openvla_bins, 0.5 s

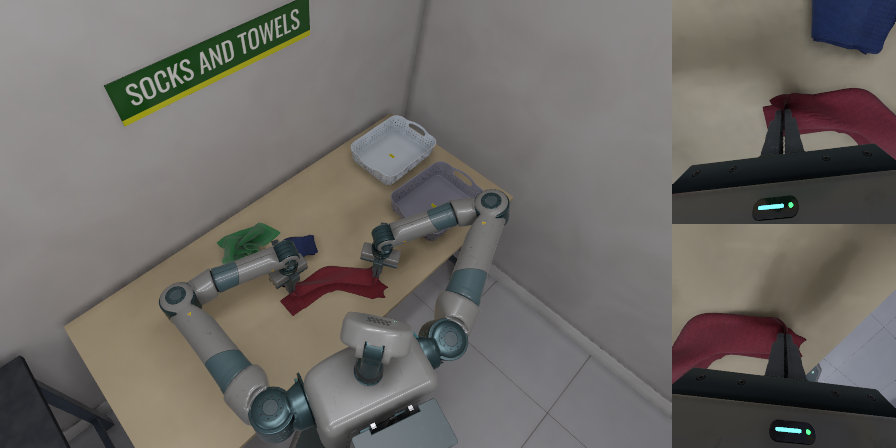R 150 184 1615, -2 54 84, 96 25 -14, 2. L -164 234 1577, -3 54 84, 77 -52 37, 4. Base. Camera 1487, 1 -58 -82

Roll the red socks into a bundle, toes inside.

138 157 129 123 128 128 67 128 159 126 125 130 126 66 128 128 128
